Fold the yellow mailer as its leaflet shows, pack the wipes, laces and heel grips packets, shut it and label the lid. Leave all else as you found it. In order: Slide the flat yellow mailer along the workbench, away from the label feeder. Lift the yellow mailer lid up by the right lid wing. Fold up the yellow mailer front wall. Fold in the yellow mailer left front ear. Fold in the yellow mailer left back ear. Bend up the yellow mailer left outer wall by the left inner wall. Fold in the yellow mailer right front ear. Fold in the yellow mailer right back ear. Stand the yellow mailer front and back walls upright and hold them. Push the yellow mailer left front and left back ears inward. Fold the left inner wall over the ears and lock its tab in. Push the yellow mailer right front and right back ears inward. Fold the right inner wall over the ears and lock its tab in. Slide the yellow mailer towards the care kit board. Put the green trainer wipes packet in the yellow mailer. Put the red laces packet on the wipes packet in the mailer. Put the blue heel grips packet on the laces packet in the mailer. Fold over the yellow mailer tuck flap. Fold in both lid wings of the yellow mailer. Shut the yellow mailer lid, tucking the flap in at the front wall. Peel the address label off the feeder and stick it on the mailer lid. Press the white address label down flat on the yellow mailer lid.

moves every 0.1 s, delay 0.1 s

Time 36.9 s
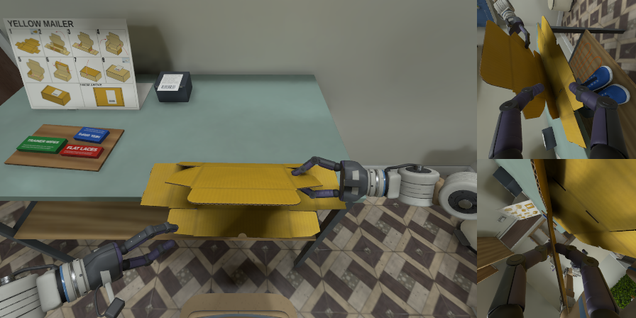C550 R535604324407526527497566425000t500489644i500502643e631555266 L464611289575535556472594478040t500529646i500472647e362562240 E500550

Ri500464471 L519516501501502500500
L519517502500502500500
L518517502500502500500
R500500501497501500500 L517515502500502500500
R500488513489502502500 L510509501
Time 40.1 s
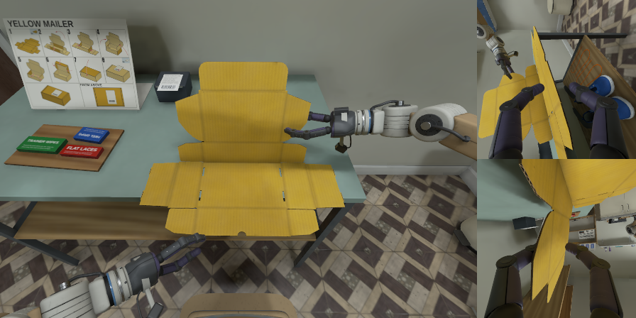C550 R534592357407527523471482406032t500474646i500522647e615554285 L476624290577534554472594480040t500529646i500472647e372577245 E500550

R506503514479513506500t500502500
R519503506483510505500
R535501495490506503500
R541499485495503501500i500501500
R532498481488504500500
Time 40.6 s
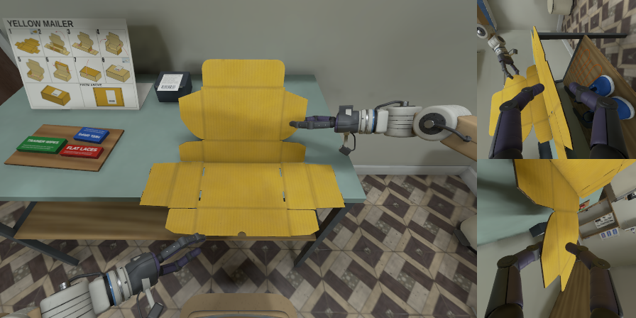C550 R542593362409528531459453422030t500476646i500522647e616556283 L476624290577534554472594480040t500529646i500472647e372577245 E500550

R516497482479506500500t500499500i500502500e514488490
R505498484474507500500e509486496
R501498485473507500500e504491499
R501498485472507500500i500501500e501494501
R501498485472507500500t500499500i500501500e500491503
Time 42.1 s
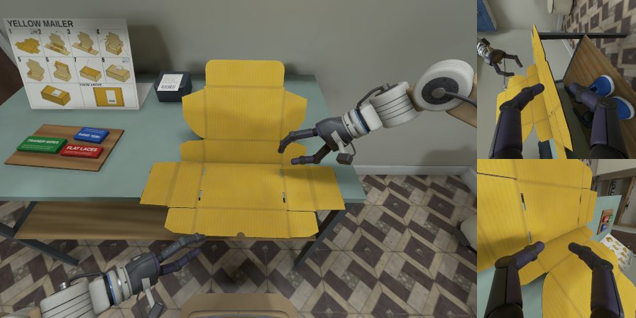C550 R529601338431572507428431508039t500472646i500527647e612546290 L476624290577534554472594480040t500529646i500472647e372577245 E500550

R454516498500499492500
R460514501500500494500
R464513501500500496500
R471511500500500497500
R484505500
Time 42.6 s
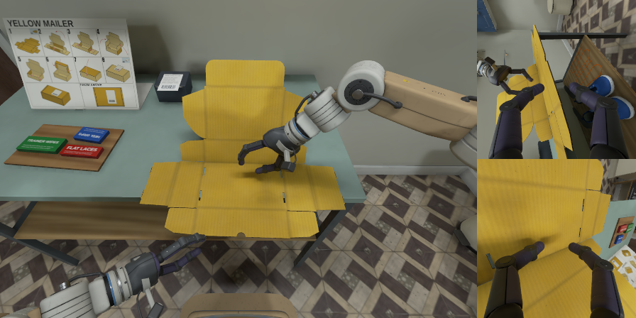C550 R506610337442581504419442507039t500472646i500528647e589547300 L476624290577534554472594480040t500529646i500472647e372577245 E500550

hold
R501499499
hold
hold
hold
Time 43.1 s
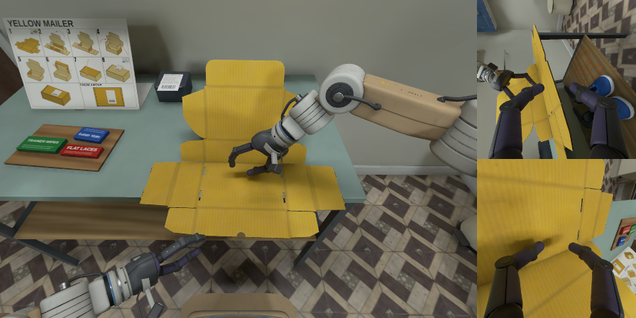C550 R502612337443582504418443507039t500472646i500528647e585548301 L476624290577534554472594480040t500529646i500472647e372577245 E500550

hold
R502498499
hold
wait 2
R502504499500501500500 L508498505500501500500
R502509499 L516497510
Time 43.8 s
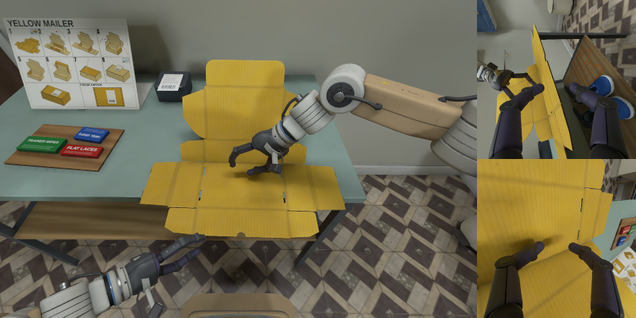C550 R502612338443582504418443507039t500472646i500528647e585548301 L476624290577534554472594480040t500529646i500472647e372577245 E500550

R503511499501501500500e501504499 L519497512500501501500
R502510498501502500500 L519497512500502501500
R502509498 L517497511
R502509498500501500500 L515497509500501500500
R502507499 L513497508500501500500
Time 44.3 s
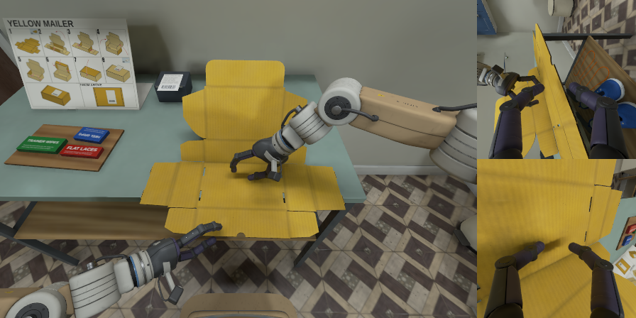C550 R503618337443582506419443509038t500474645i500528647e586551300 L485623296578534552471594481040t500529646i500472647e377581252 E500550

R501508499500501500500 L511496507
Rt500494503 L506491504499502501500
Rt500491504 L503485501499503503500
Rt500488504 L501481501498504504500
Rt500486504 L502480503498504503500
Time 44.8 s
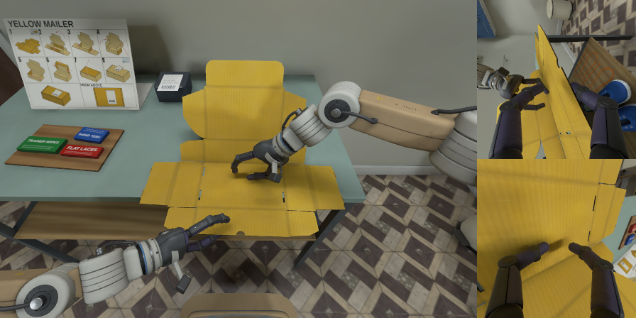C550 R504619338443582507418443510031t500480644i500528647e586552301 L489619299579537549468593481042t500530647i500472647e379581257 E500550

Rt500485504 L502480505498505504500t500497499
R500504498t500483505 L502480506498505504500
Rt500481505 L502481508498505504500t500494499
Rt500480505 L502483510498505504500t500493499
Rt500479504 L502484513498505504500t500491498e503473527
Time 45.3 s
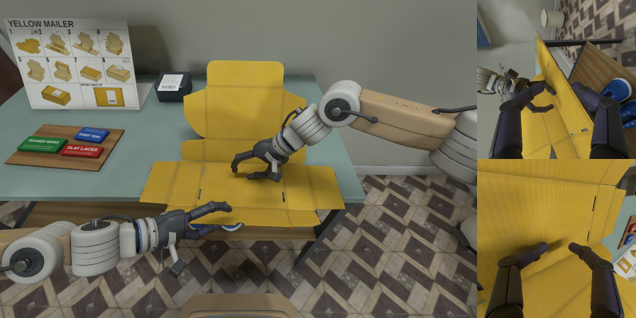C550 R503619338443582507419443510033t500479644i500528647e586552301 L490610302580545540460589480045t500533647i500472647e378572266 E500550

Rt500478504 L503484514498504504500e505473527
Rt500477504 L503486515498504505500t500490498e506477523
Rt500476504 L503488517498505505500t500490498
Rt500475503 L503489518498505505500t500489498
Rt500475503 L503491518498505505500
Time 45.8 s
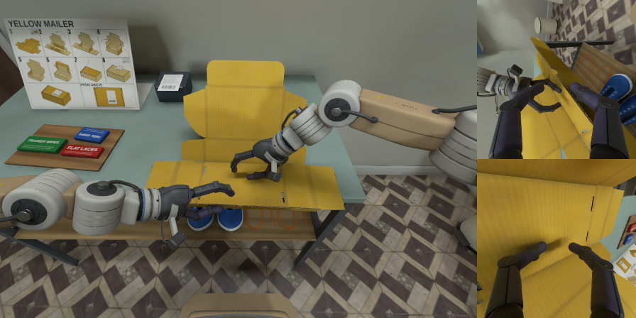C550 R503619338443582507419443509035t500476645i500528647e586552301 L491605309579553532451585480041t500530646i500472647e380560278 E500550

Rt500474503 L503494519499504505500
Rt500475502 L503496519499504505500
Rt500475502 L503499519498503505500
Rt500475502 L503502519498502506500t500497499
L504504518499500507500t500499500
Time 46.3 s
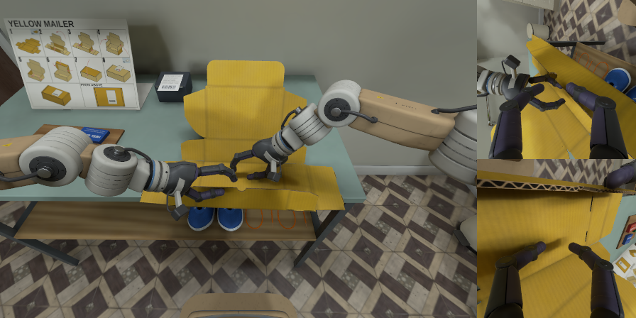C550 R503619338443582507419442509037t500475645i500528647e586552301 L492604318576560524443580480035t500523645i500472647e385553286 E500550

Rt500475503 L504506517499500507500t500501500
L503508516498500507500t500502501
L503509514498500507500t500502501
L502506509t500503501
Lt500504501
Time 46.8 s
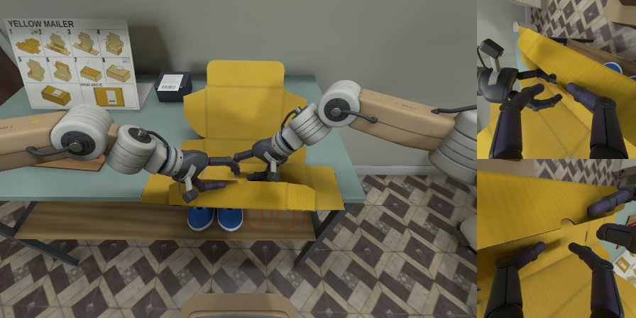C550 R503618338443582507419442509037t500474645i500528647e586552301 L493608326568570521434572478036t500524645i500472647e393550292 E500550

L500501503501499501500t500505501
Lt500506501
Lt500507501
Lt500507501
Rt500474503 Lt500508502
L499500501501500500500t500508502
L498495494502500496500t500509502
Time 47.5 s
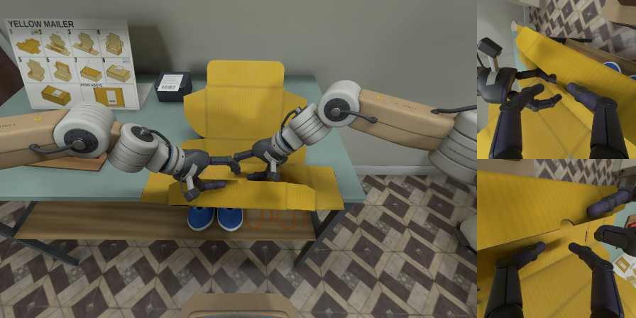C550 R503618338443582507419442509037t500474645i500528647e586552301 L493608326568570521433571478037t500525645i500472647e394549293 E500550

L496490484503500492500
L496490476504500490500t500508502
L497491473504499490500t500504501e477511480
L498496473503497491500
L498501472503495492500t500500499
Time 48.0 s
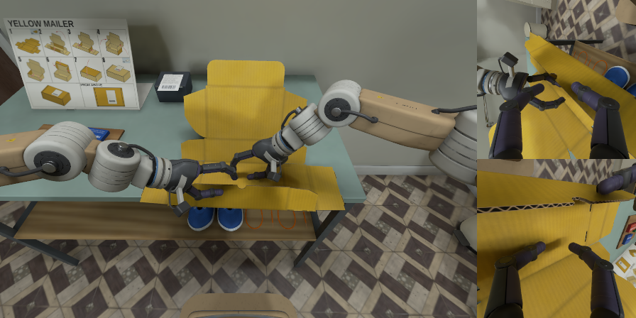C550 R503618338443582507419442509037t500474645i500528647e586551301 L492603318576560525443580481045t500534647i500472647e386553286 E500550

L499507473503493492500t500498500
L499511473503493492500t500496499
L498514476503493493500t500496500
L498516479503493494500t500496499
L499512487502496496500
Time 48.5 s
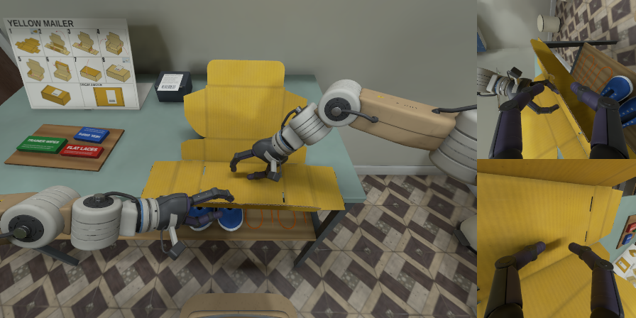C550 R503618338443582507419442509037t500474645i500528647e586551301 L491607305580548537457588479042t500531646i500472647e379566272 E500550

hold
hold
hold
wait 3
L502499499
hold
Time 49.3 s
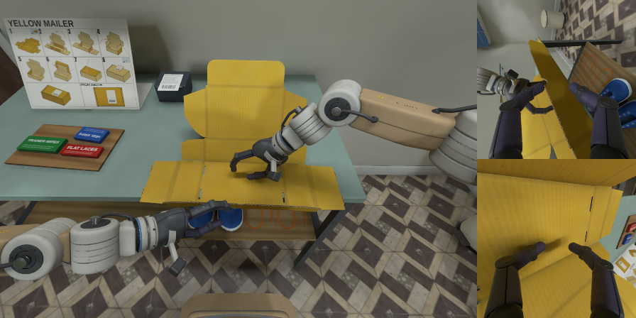C550 R503618338443582507419442509037t500474645i500528647e586551301 L490610302580544541461590480040t500528646i500472647e378571267 E500550

hold
hold
L485506501500508504500t500497500i500506499
Rt500475503 L468513502499517507500t500489497i500518495
L458517503498521509500t500495500i500506500
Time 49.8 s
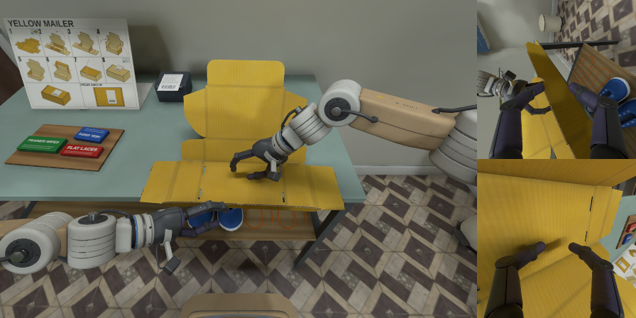C550 R503618338443582507419442509037t500474645i500528647e586551301 L486612302581547535456588483036t500527646i500474647e376569267 E500550

L458517503498522510500t500491501i500503501
L458516504497522510500t500499502i500500502e494474507
L459513505497520509500t500496501i500503501e499479510
L459505511498514506500t500496498i500508498e498482506
L464496518499506503500t500487495i500518493
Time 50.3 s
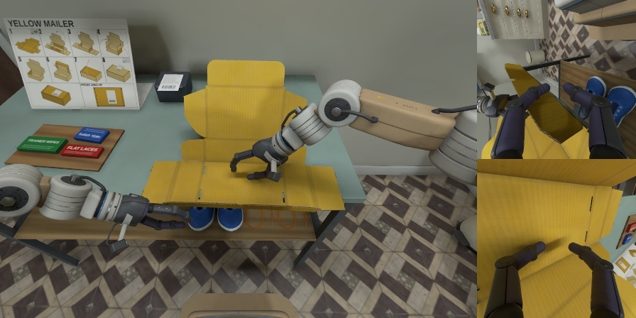C550 R503618338443582507419442509037t500474645i500528647e586552300 L464621303580560503440580499019t500518646i500483647e370554268 E500550

L477491522t500495499i500506498
L493489522t500492498i500511496
L502490523t500506503i500491504
L506492523i500489504
L511494521i500487505
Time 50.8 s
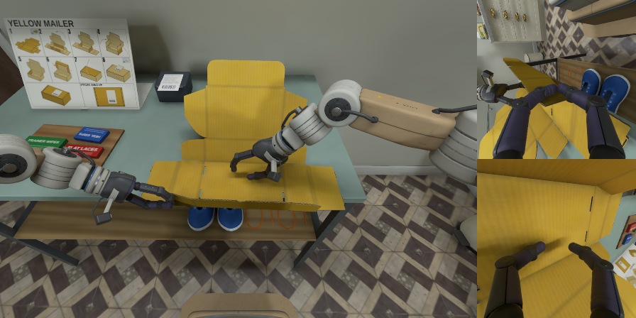C550 R503618338443582507419442509037t500474645i500528647e586551300 L456617315579561500439579500002t500511645i500492644e371550271 E500550

L517494517i500489503
L521495511
L524496507
L525497503i500496501
L526498499i500497501
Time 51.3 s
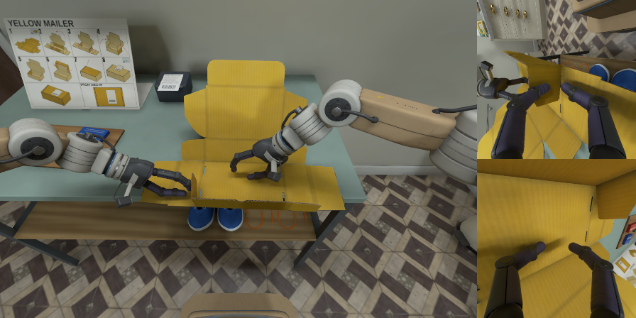C550 R503618338443582507419442509037t500474645i500528647e586551300 L466615322579561500439579500017t500516646i500482647e378551279 E500550

L525500494i500498501
L523500490
L515500493i500499500
L504499497i500501500
L490498503
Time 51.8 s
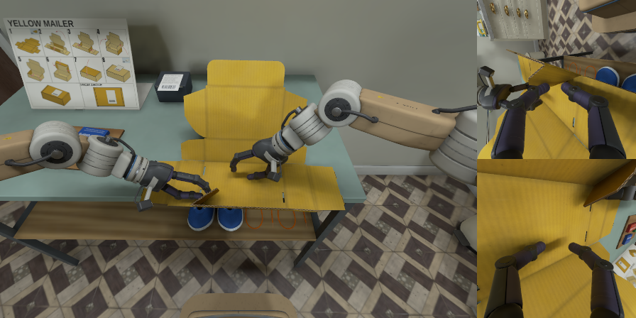C550 R503618338443582507419442509037t500474645i500528647e586551300 L476616320579561500439579500018t500516646i500481648e382554283 E500550

L479498507i500502500
L474498506i500502499e491491494
L473499501i500502499
L473501495i500502499
L472501492500499500500
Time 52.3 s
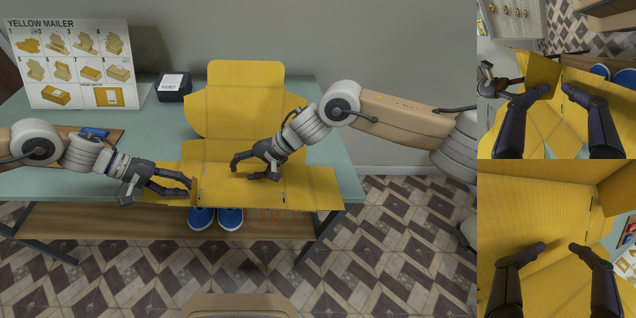C550 R503618338443582507419442509037t500474645i500528647e586551300 L464615322579561500439579500015t500516646i500484647e378551280 E500550

L468495503500494500500
L464488519500488500500
L473487536500486500500
Rt500476503 L487490547500486500500
Rt500476503 L496492552500487501500
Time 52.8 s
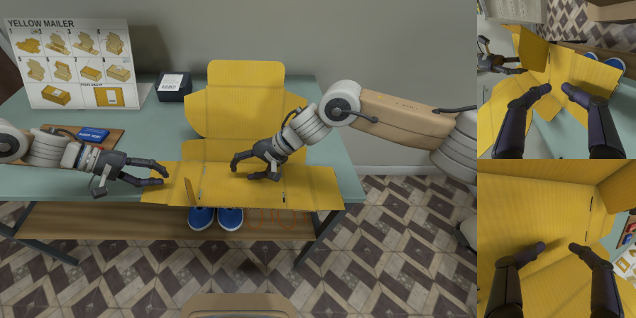C550 R503618338443582508419442509037t500474645i500528647e586551301 L448612332578561513440579490015t500516646i500484647e372548273 E500550

L497493553500487501500
L498500552500490500500
L500509549501493500500
L507516543501496501500
L515519535
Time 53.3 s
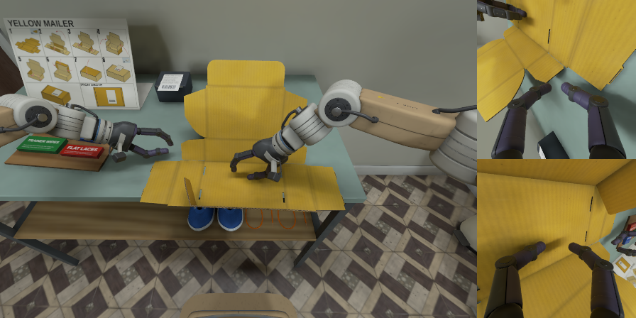C550 R503618338443582507419442509037t500474645i500528647e586551300 L446614360575561526443579480015t500516646i500484647e384550286 E500550

L526512520
L532504507
L521500500
L509499498
hold
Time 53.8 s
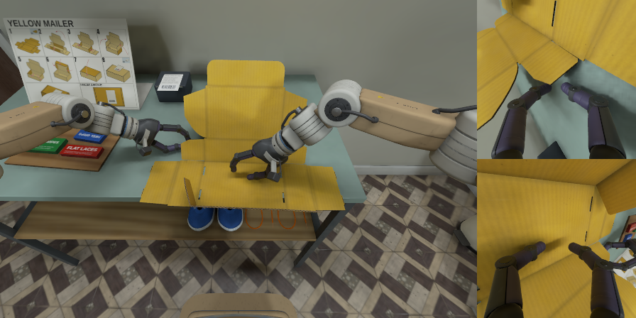C550 R503618338443582507419442509037t500474645i500528647e586551300 L457618367574561527442579479015t500516646i500484647e399553294 E500550

hold
L503497490
L504494481500501500500e481497491
L503493477500503500500
L502493477500506500500
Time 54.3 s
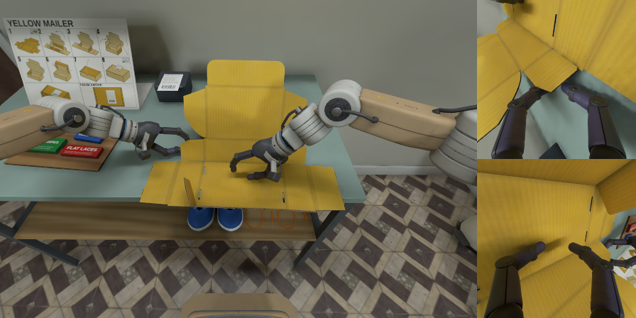C550 R503618338443582507419442509037t500474645i500528647e586551300 L458617363574562526442579480015t500516646i500484647e394553292 E500550

L504495477500509500500
Rt500476503 L508496477500511500500
L513496482500511500500i500501500
L517495486500512500500i500501500
L521496490500512500500
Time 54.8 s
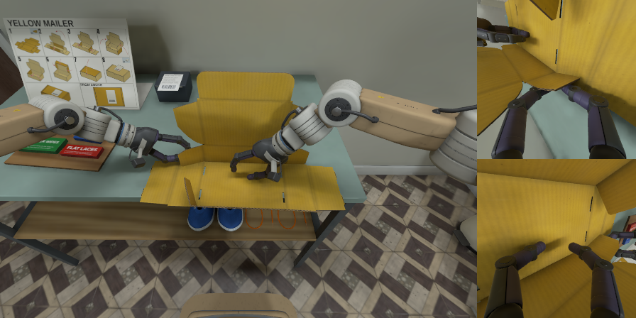C550 R503618338443582507419442509037t500474645i500528647e586551300 L461615352578561514439579490014t500516646i500485646e390550290 E500550

L523496494500510500500
L524497497500506500500i500497501
L526499499i500494503
Rt500477503 L525500502i500493503
L524501505i500491503
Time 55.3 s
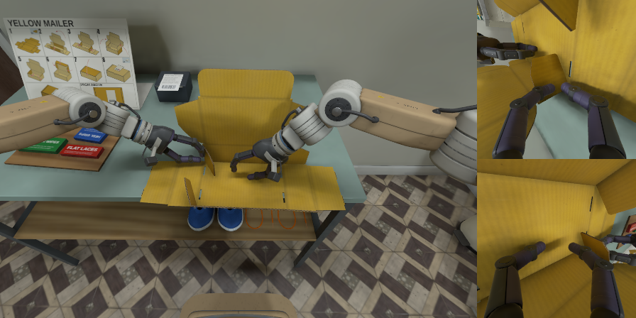C550 R503618338443582507419442509037t500474645i500528647e586551300 L473614350579561504439579497010t500516646i500489645e399549295 E500550

L514501504i500493502
L503500500i500495501
L490497495
L479495493
L473497495500498500500
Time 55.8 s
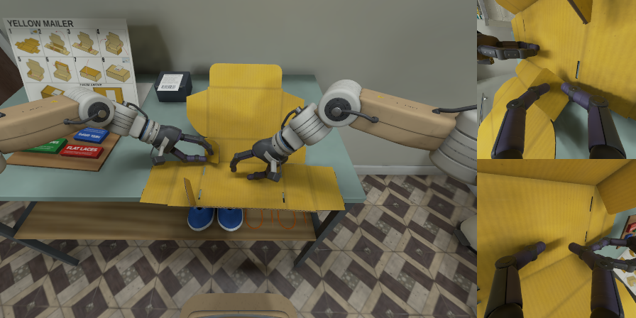C550 R503618338443582507419442509037t500474645i500528647e586551300 L474615350579561505439579497018t500516646i500481648e401550296 E500550

L473499499500496500500i500501500
L474502503500492500500i500502499
L476503506500490500500i500503499
L485502505500493500500
hold
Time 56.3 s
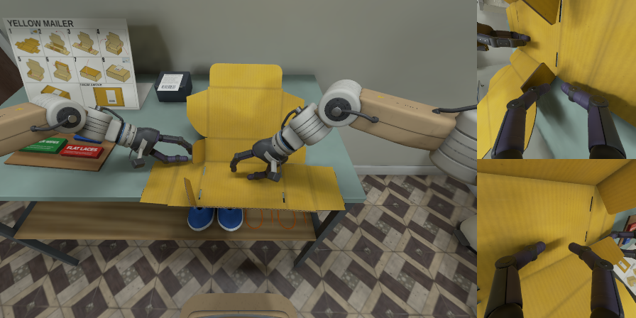C550 R503618338443582507419442509037t500474645i500528647e586551300 L460616352578561514440579490016t500516646i500483647e391551291 E500550

Li500501500
hold
L499498496500499500500t500502500i500499500
L488495483500497497500
L476493469501496494500t500503500i500497500e461503467
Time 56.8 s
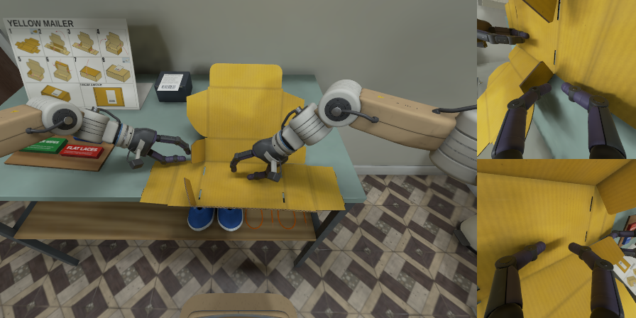C550 R503618338443582507419442509037t500474645i500528647e586551300 L459615351578561515440579489016t500517646i500484647e390551289 E500550

L469492463502495492500e457502458
L468492461502495491500t500503500i500497500
L470496462502496489500
L471501461503497487500t500503500i500497500
L472504461504498485500
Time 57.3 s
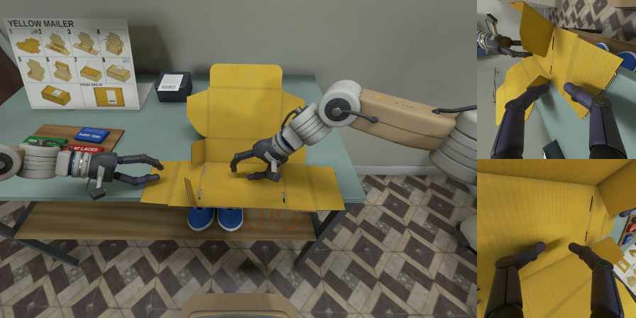C550 R503618338443582507419442509037t500474645i500528647e586551300 L443613332585547525455588487023t500520646i500480647e369552267 E500550

L472506461505499484500t500503500i500497500
L474510464505499485500
L478515471504499486500
L492522488
L508525505501500497500
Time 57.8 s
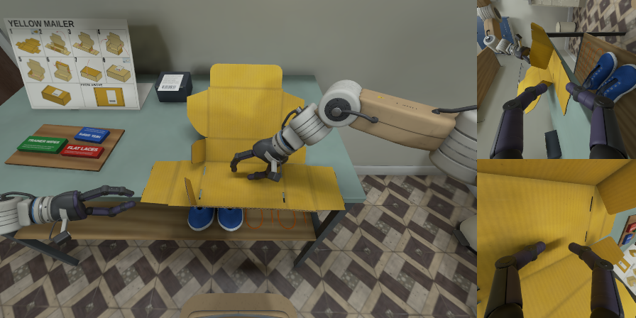C550 R503618338443582507419442509037t500474645i500528647e586552301 L430618315593523530478597493030t500524646i500477647e363556250 E500550

L521516510
L526501507
L519483504500501501500
L510471502500502501500
L506467502500503502500
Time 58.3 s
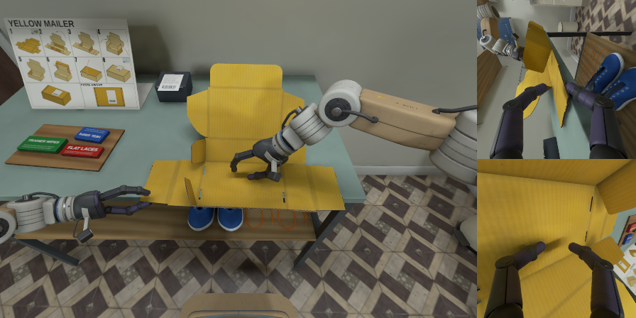C550 R503618338443582507419442509037t500474645i500528647e586551301 L439619319593522529479598493030t500524646i500477647e367562254 E500550

L507467504499504502500
L511468507499505502500
L514469509500505502500e500486512
L517471509500505502500t500498500
L520473508499505503500t500498499
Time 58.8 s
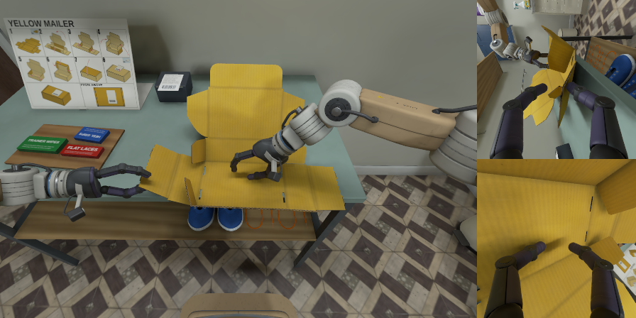C550 R503618338443582507419442509037t500474645i500528647e586551301 L444603323594526522475597494031t500525646i500477647e364554256 E500550

Rt500477503 L524475506499505503500
L525477506500505503500t500498499
L527480505500505503500
L529483505500505504500t500498500
L531486506499505504500
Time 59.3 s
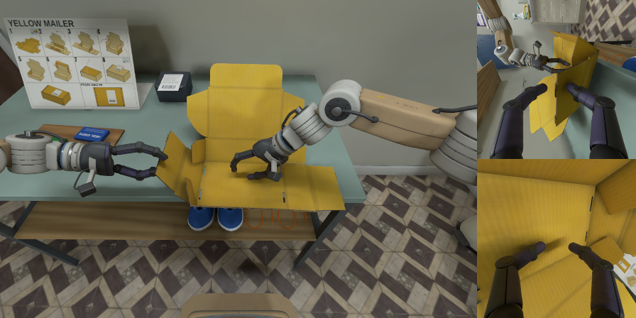C550 R503618338443582507419442509037t500474645i500528647e586551301 L456592326594531513469595496030t500523646i500477647e367550264 E500550

L532490506499504504500
L533492505500504504500
L534493504500504504500
L533496504500503504500t500500501
L531499503500501504500
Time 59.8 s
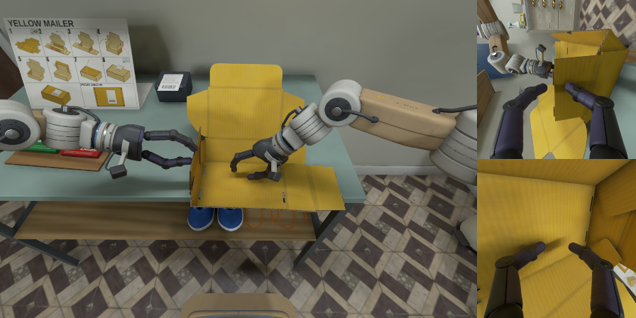C550 R503618338443582507419442509037t500474645i500528647e586551300 L473588329592538505462593497028t500522646i500477647e375549277 E500550

L521500500500500503500t500501500
Rt500478503
hold
L498499499
L481499498500498498500
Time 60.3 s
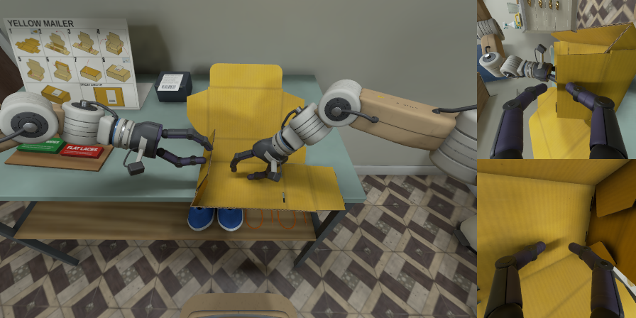C550 R503618338443582507419442509037t500474645i500528647e586551300 L479588329591541504459591498029t500523646i500477647e380549282 E500550

L462500496500495497500t500501500e476496474
L453505494
L453510494501498499500
L455517495
R504505497t500487503i500499500 L460518494500500499500
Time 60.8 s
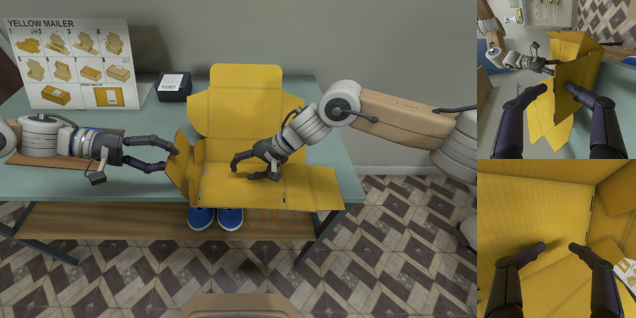C550 R503618338443582507419442509037t500474645i500528647e586551300 L458591328592538510462592496030t500524646i500477647e370548270 E500550

R505492498t500500501i500491498 L466503496
R509476497500501501500t500509498i500481494 L476481499t500501500i500499500
R516467495501501503500t500523492i500469487 L483468499500500503500
R524468491501499505500t500527490i500468485 L490465498499500506500t500505500i500495500
R528471489500498506500t500496503i500510505 L501464499498498511500t500504500
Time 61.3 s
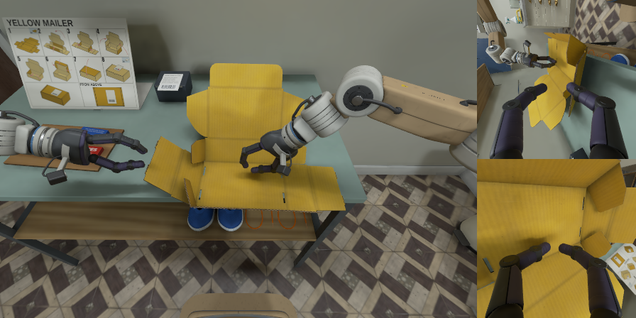C550 R508609336441581508420441510002t500487641i500505639e592548299 L443586326591540510460592496032t500525646i500476647e365544263 E500550

R526474490500499505500 L510466499498498514500
R517483493500499503500 L509478499499499510500
L504491499
L501498499500500501500
hold
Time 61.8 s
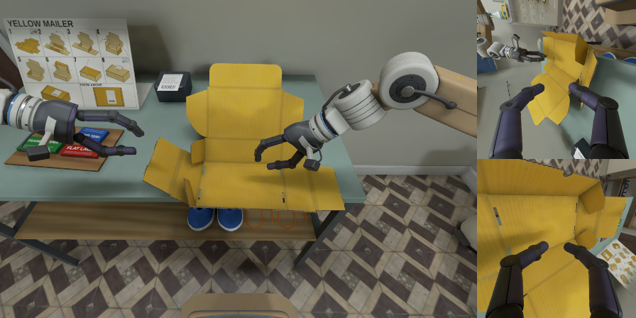C550 R516600333436577508424436508025t500479646i500520646e604546295 L445575326584553511447585493039t500528646i500472647e365536264 E500550

hold
R509496483500500503500t500501500i500499500 L524499502499499508500
R516494467500499505500t500506498i500493498e531505480 L548499505498498515500e525486540
R521494460501499506500t500503500i500497500e536505474 L561498505497498519500
R520494461500498506500t500508497i500489496 L557501505497498519500
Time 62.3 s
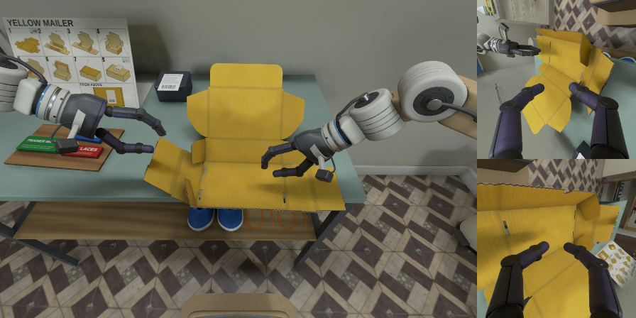C550 R521599325433574507426433508020t500481645i500518646e611547290 L458576328575565511436576490040t500528646i500472647e370534272 E500550

R518493460500498506500t500502501i500499501 L553510505498497517500
R517495461500498506500t500507498i500490497 L550519504498497515500
R516507467500498505500t500499501i500502502 L547525503498497512500
R516520474500498505500t500505498i500492497 L546528504499497511500
R514531481500499504500t500497501i500505502 L546531504499497511500
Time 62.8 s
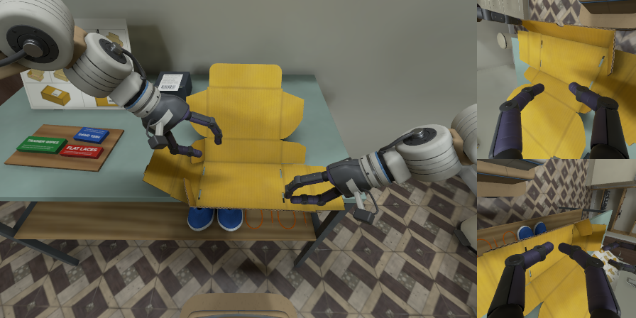C550 R529600306426567507433426505008t500487645i500511645e627549274 L484586331554583510418555483040t500528646i500472647e396527295 E500550

R512536487500500504500 L542533503499497510500
R511536490500500503500t500496502 L531537502499498507500e547510511
R510533491500500502500 L519540500499499504500
R507528492500500502500 L511536499500500502500
R505523494 L507530498
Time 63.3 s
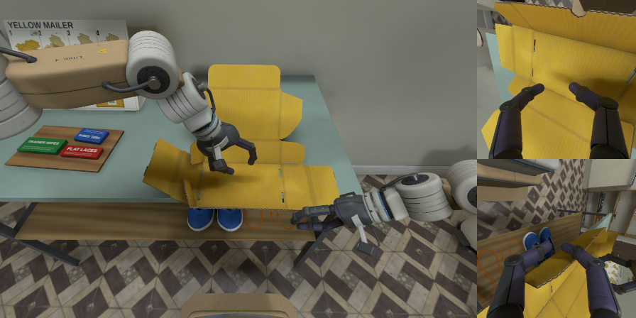C550 R535619300422563506438422505014t500484646i500515646e631557263 L501606333542591509412542480040t500528646i500472647e422532303 E500550

R503513496501500501500 L504517499
R501503498 L500506499
hold
R499498499
hold
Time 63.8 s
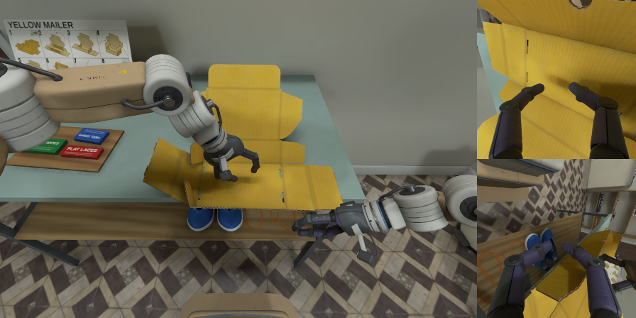C550 R537624299421561506439421504015t500484646i500515646e631559261 L503612333541591509412542480040t500528646i500472647e426537303 E500550

L499499499500500501500
hold
R498498500
hold
hold
hold
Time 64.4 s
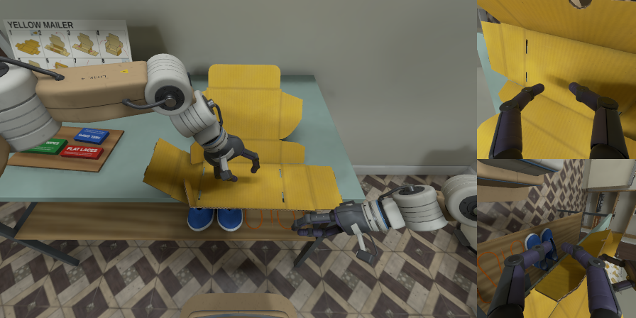C550 R536623299421561506439421504015t500484646i500515646e631559261 L502612333540591509411541480040t500528646i500472647e426537303 E500550

R506498502 L499507499
R513497505 L499514499500499499500
R515496507 L499517499
R514495506499499500500 L498515499
R511495505 L499512498
